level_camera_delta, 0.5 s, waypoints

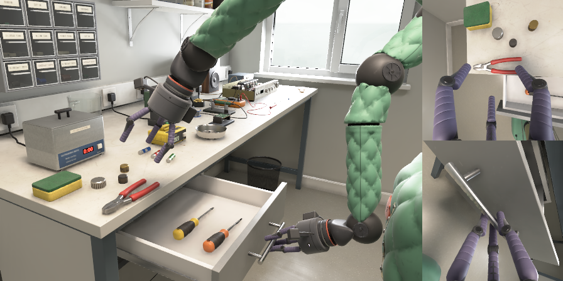R 176 536 759, -76 50 42, -44 -86 24, 19. L -148 248 705, -51 86 -2, 6 6 100, 87. Camera 559, 1 31 95, 100 -2 0

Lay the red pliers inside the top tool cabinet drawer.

R500500499500500500481 L484524506478454490500
